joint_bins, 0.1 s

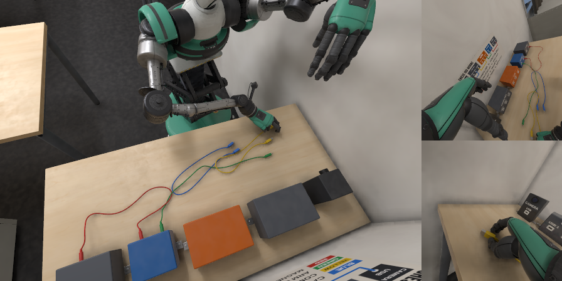R joints 93 31 -99 109 -157 43 -92, 539 90 744, 12 38 -92, 88 38 27, 25, tips 19 56 117, 21 93 125, 4 99 125, -9 33 68, -20 33 62. L joints 130 5 -46 45 81 -97 -6, 595 -11 1220, 4 -7 -100, -61 79 -8, 96, tips 15 12 123, 21 -106 124, 4 -106 125, -13 -107 122, -28 -104 102. Torso joints 127. Base. Camera 763 -431 1516, -34 28 -90, 54 84 6

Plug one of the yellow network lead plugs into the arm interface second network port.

127 127 128 126 127 127 128 64 128 128 128 128 128 128 128 128 128 128 128 128 128 128 128 128 128 128 127 128 128 128 255 128 128 128 128 128 128 128 128 128 128 128 128 128 128 128 128 128 128 128
